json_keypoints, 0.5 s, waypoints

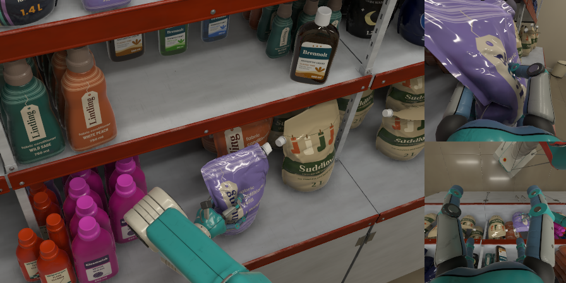R 419 8 1341, 0 0 -100, 0 100 0, 126, tips 0 -73 123, 72 0 123, 0 72 123, -72 0 123. L 483 480 815, 97 -26 0, -16 -62 76, 60, tips 0 35 122, 13 0 121, 0 -39 122, -54 0 124. Camera -292 288 1942, 63 21 -75, 37 -93 5
{"right": {"points": [419.5, 7.6, 1461.0, 419.3, -65.4, 1341.0, 419.4, 80.7, 1341.1], "thumb": [0.0, -72.5, 123.2], "index": [72.4, 0.0, 123.3], "middle": [0.0, 72.4, 123.3], "ring": [-72.4, 0.0, 123.3]}, "left": {"points": [367.1, 510.4, 815.4, 476.6, 454.5, 845.4, 489.6, 504.6, 784.2], "thumb": [0.0, 34.5, 121.6], "index": [12.8, 0.0, 120.9], "middle": [0.0, -39.0, 122.2], "ring": [-53.5, 0.0, 124.2]}}

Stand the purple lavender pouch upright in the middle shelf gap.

{"right": {"points": [419.2, 7.6, 1460.7, 419.0, -65.3, 1340.6, 419.1, 80.8, 1340.8]}, "left": {"points": [374.5, 507.3, 810.2, 485.1, 456.5, 835.6, 496.0, 497.2, 785.9], "thumb": [0.0, 6.5, 109.3], "index": [-23.5, 0.0, 89.7], "middle": [0.0, 4.9, 100.3], "ring": [4.1, 0.0, 100.2]}}
